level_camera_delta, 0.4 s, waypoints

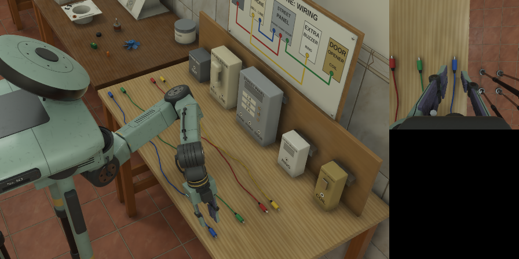R 49 1177 871, 21 97 -15, -85 11 -51, 30. Base. Camera 1236, 0 68 73, 100 -1 0

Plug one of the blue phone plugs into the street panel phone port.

R509540492500500500492
